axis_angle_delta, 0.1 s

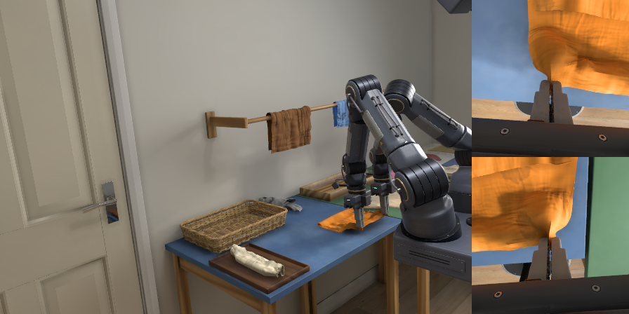R 374 -145 45, -7 0 -100, -1 -100 0, 2. L 375 30 43, -7 0 -100, 0 -100 0, 2. Base. Camera -456 1273 631, 76 -62 -20, -64 -76 -9

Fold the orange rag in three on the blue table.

right position: 1.5 0.0 1.8; rotation: -0.07 1.00 0.00 5.1; gripper: 0.4
left position: 1.5 -0.1 1.9; rotation: 0.03 1.00 0.00 5.1; gripper: 0.4
base: 0.0 0.0 0.0
